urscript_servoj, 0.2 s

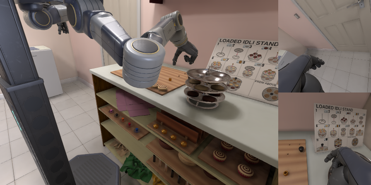R joints 97 70 -81 112 55 -65 64, 459 -415 1048, 29 30 -91, 73 -68 1, 48, tips 15 3 124, 16 89 126, 6 44 74, -10 41 66, -22 39 60. L joints -1 103 70 111 -73 -93 -72, 336 504 1167, 0 0 -100, -79 -61 0, 96, tips 15 12 123, 21 -106 124, 4 -106 125, -13 -107 122, -28 -104 102. Torso joints 632. Base. Camera -237 -687 1230, 70 56 -44, 62 -78 -1
servoj([1.6978, 1.2166, -1.4207, 1.9594, 0.9569, -1.1366, 1.1224]) # right
rq_move(127) # right
set_thumb([0.015, 0.003, 0.124]) # right
set_index([0.016, 0.089, 0.126]) # right
set_middle([0.006, 0.044, 0.074]) # right
set_ring([-0.010, 0.041, 0.066]) # right
set_little([-0.022, 0.039, 0.060]) # right
servoj([-0.0134, 1.7985, 1.2302, 1.9363, -1.2827, -1.6149, -1.2519]) # left
rq_move(0) # left
set_thumb([0.015, 0.012, 0.123]) # left
set_index([0.021, -0.106, 0.124]) # left
set_middle([0.004, -0.106, 0.125]) # left
set_ring([-0.013, -0.107, 0.122]) # left
set_little([-0.028, -0.104, 0.102]) # left
set_torso([0.632])
set_base([0.000, 0.000, 0.0000])

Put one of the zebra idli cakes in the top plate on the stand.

servoj([1.5816, 1.1906, -1.4755, 2.0169, 0.8235, -1.1928, 1.2490]) # right
set_index([0.016, 0.090, 0.126]) # right
set_middle([0.007, 0.044, 0.074]) # right
set_ring([-0.010, 0.041, 0.065]) # right
set_little([-0.021, 0.039, 0.060]) # right
servoj([-0.0131, 1.7962, 1.2337, 1.9380, -1.2794, -1.6132, -1.2534]) # left
set_torso([0.633])
set_base([0.000, 0.000, 0.0003])
